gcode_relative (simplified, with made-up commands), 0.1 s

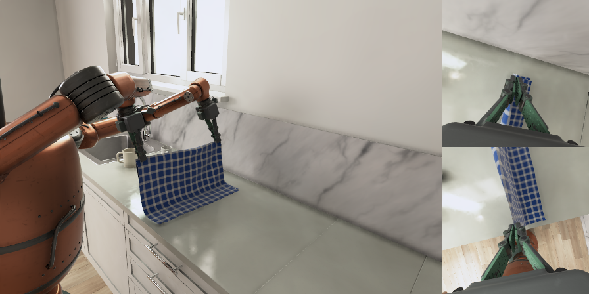R 350 256 1143, 18 17 -97, 71 -71 1, 3. L 639 545 1144, 33 16 -93, 69 -72 12, 2. Camera 644 -746 1524, 1 95 -31, 100 0 5

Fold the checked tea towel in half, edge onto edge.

T1 G91 G1 X-10.0 Y10.0 Z-17.4 A0.0 B0.0 C0.0 S5.3
T2 G91 G1 X-10.8 Y10.6 Z-17.3 A0.0 B0.5 C-0.1 S1.0
